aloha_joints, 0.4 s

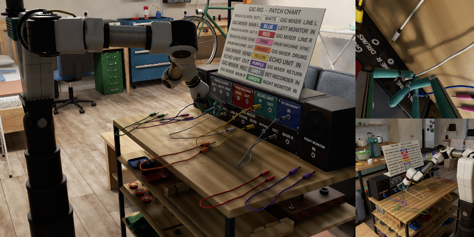R joints 89 22 -121 94 45 -57 -19, 725 -43 19, 56 -2 -83, -35 90 -25, 28, tips 0 -9 174, -38 -22 123, -5 6 172. Torso joints 411. Base. Camera -212 -1421 569, 45 84 -31, 88 -48 -2
[1.555, 0.391, -2.112, 1.648, 0.785, -0.989, -0.330, 0.16, 0.000, -0.009, 0.174, -0.038, -0.022, 0.123, -0.005, 0.006, 0.172, 0.411, 0.000, 0.000, 0.000]

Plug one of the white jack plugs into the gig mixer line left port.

[1.431, 0.428, -2.159, 1.685, 0.230, -1.088, -0.023, 0.14, 0.000, -0.008, 0.174, -0.038, -0.022, 0.122, -0.004, 0.001, 0.171, 0.411, 0.000, 0.000, 0.000]
